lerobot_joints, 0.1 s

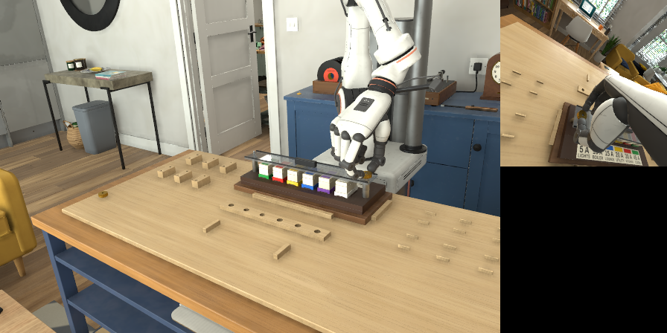R joints -38 -6 122 -55 55 62, 499 229 943, 0 0 -100, 97 -25 0, 9, tips 24 44 154, 25 86 157, 9 62 105, -14 57 94, -30 55 85. Torso joints 407. Base. Camera 1372 618 1358, -71 -60 -37, -62 78 -7
{"j1.pos": -38.4, "j2.pos": -5.6, "j3.pos": 122.1, "j4.pos": -55.3, "j5.pos": 54.9, "j6.pos": 62.2, "grip.pos": 6, "thumb_x.pos": 24.0, "thumb_y.pos": 44.0, "thumb_z.pos": 154.5, "index_x.pos": 25.0, "index_y.pos": 86.2, "index_z.pos": 157.0, "middle_x.pos": 9.0, "middle_y.pos": 61.7, "middle_z.pos": 105.3, "ring_x.pos": -13.9, "ring_y.pos": 56.9, "ring_z.pos": 93.7, "little_x.pos": -30.4, "little_y.pos": 55.2, "little_z.pos": 84.5, "t1.pos": 407.0, "forward.pos": 0.0, "left.pos": 0.0, "turn_left.pos": 0.0}

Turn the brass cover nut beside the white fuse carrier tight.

{"j1.pos": -42.8, "j2.pos": 1.4, "j3.pos": 114.9, "j4.pos": -62.7, "j5.pos": 74.8, "j6.pos": 77.8, "grip.pos": 0, "thumb_x.pos": 25.0, "thumb_y.pos": 53.0, "thumb_z.pos": 151.5, "index_x.pos": 26.0, "index_y.pos": 78.2, "index_z.pos": 153.0, "middle_x.pos": 8.9, "middle_y.pos": 60.7, "middle_z.pos": 100.3, "ring_x.pos": -13.9, "ring_y.pos": 56.9, "ring_z.pos": 89.7, "little_x.pos": -29.4, "little_y.pos": 56.2, "little_z.pos": 80.5, "t1.pos": 406.9, "forward.pos": -0.1, "left.pos": 0.0, "turn_left.pos": 0.0}
